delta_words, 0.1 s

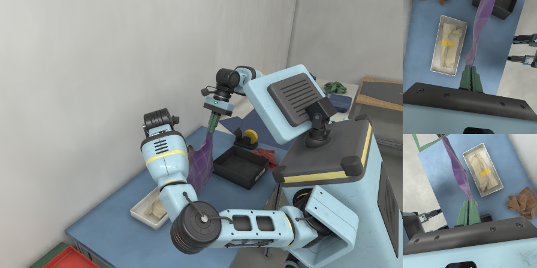R 35 516 923, -31 89 -33, -71 2 70, 2. L -86 548 737, 18 94 30, 86 0 -51, 2. Base. Camera 821, 0 50 86, 100 1 0

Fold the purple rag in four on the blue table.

R left 1 down 8 tipnear 3 ccw 7 tipleft 3 open 1 L up 12 near 4 tipnear 4 cw 2 tipleft 2 close 2 B500500500
